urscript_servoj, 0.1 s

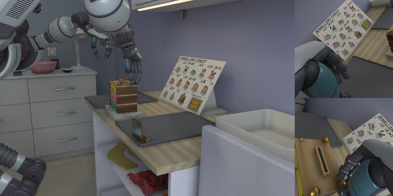R joints 169 33 -134 121 97 -23 24, 649 12 183, 4 1 -100, 53 85 4, 5, tips 21 46 152, 34 73 155, 8 70 153. L joints 147 102 -85 137 91 -74 24, 501 412 270, 5 -1 -100, -97 23 -5, 28, tips 22 -34 153, 34 -83 155, 9 -82 154. Torso joints 292. Base. Camera 530 -1208 388, 15 96 -23, 99 -15 0
servoj([2.9544, 0.5703, -2.3341, 2.1153, 1.6940, -0.3959, 0.4114]) # right
rq_move(244) # right
set_thumb([0.021, 0.046, 0.152]) # right
set_index([0.034, 0.073, 0.155]) # right
set_middle([0.008, 0.070, 0.153]) # right
servoj([2.5724, 1.7735, -1.4839, 2.3883, 1.5800, -1.2942, 0.4198]) # left
rq_move(194) # left
set_thumb([0.022, -0.034, 0.153]) # left
set_index([0.034, -0.083, 0.155]) # left
set_middle([0.009, -0.082, 0.154]) # left
set_torso([0.292])
set_base([0.000, 0.000, 0.0000])

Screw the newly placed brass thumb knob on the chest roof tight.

servoj([2.9403, 0.5675, -2.2912, 2.1586, 1.3903, -0.5130, 0.8513]) # right
rq_move(255) # right
set_thumb([0.025, 0.066, 0.145]) # right
set_index([0.032, 0.061, 0.151]) # right
set_middle([0.008, 0.063, 0.150]) # right
servoj([2.5705, 1.7747, -1.4867, 2.3889, 1.5776, -1.2915, 0.4192]) # left
set_torso([0.293])
set_base([0.000, 0.000, 0.0002])
